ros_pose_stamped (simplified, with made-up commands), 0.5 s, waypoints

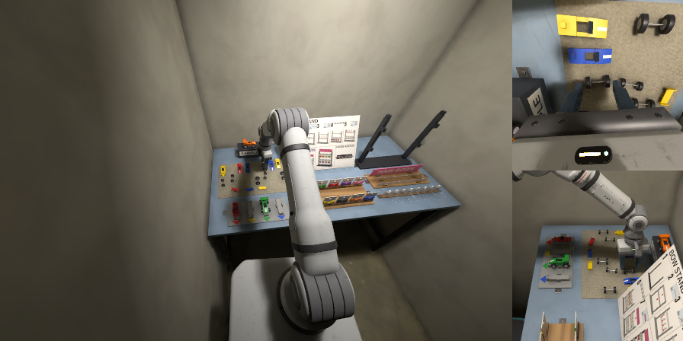R 710 60 846, -2 1 -100, -98 -19 1, 51. Base. Head -3 48. Camera 3 146 1563, 67 -3 -74, -5 -100 0
pose: {position: {x: 0.7098, y: 0.0598, z: 0.8460}, orientation: {x: 0.771, y: -0.637, z: -0.008, w: 0.003}}
gripper: {position: 0.0511}
base: {forward: 0.0000, left: 0.0000, turn_left: 0.000}
head: {pan: -0.052, tilt: 0.831}

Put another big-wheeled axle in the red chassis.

pose: {position: {x: 0.7090, y: 0.0614, z: 0.8254}, orientation: {x: 0.769, y: -0.639, z: -0.007, w: 0.002}}
